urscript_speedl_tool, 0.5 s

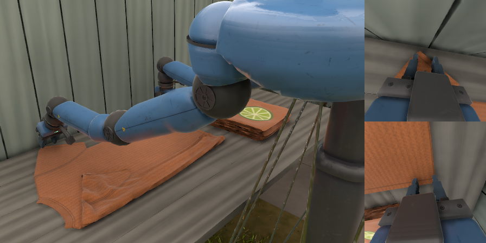R -68 621 1405, 0 100 0, -72 0 69, 37. L -502 616 1132, -44 80 41, 69 0 72, 37. Base. Camera 652, 0 42 91, 100 0 0

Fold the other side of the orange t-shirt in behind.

speedl(in_tool([-0.003, -0.001, 0.027, 0.00, 0.00, -0.02]), a=5) # right
rq_move(154) # right
speedl(in_tool([-0.010, -0.004, 0.024, 0.00, 0.00, 0.00]), a=5) # left
rq_move(154) # left
set_base([0.000, 0.000, 0.000])
